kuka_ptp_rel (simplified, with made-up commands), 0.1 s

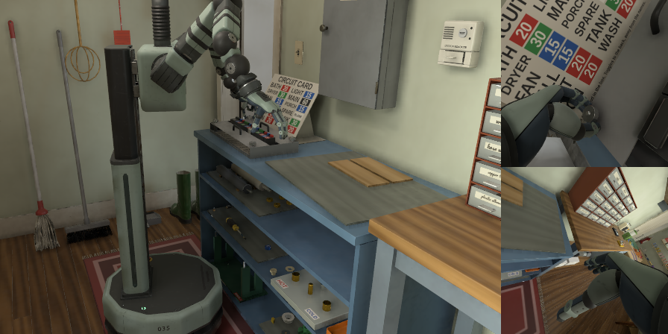R joints 141 5 -78 121 -50 3 -3, 342 -537 248, 0 0 -100, 77 -64 0, 81, tips 13 -10 103, 18 89 104, 3 90 105, -11 90 102. L joints 130 34 -30 104 -29 9 -40, 464 442 65, 0 -1 -100, -100 1 0, 28, tips 13 -19 104, 20 -60 105, 5 -59 105, -8 -34 51. Torso joints 753. Base. Camera 75 -1700 566, 17 93 -33, 98 -18 1

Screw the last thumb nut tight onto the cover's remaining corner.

L: PTP_REL {A1 -0.10, A2 -2.85, A3 3.17, A4 2.08, A5 9.61, A6 3.66, A7 14.30}
L: GRIP(28.0)
